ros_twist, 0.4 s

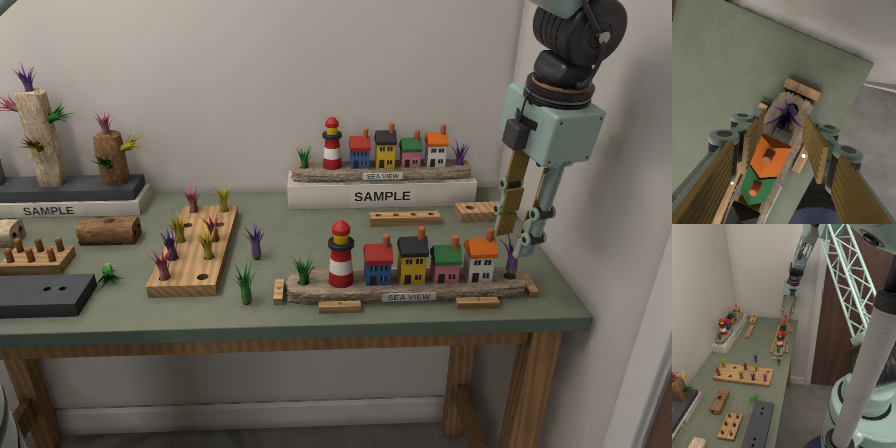R 844 -273 115, 9 14 -99, -52 -84 -17, 49. Base. Camera 55 -567 544, 67 58 -46, 66 -76 -1

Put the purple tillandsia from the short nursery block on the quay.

twist: {linear: {x: 0.000, y: 0.000, z: -0.011}, angular: {x: 0.00, y: 0.00, z: 0.00}}
gripper: {position: 0.048}
cmd_vel: {linear: {x: 0.000, y: 0.000}, angular: {z: 0.000}}
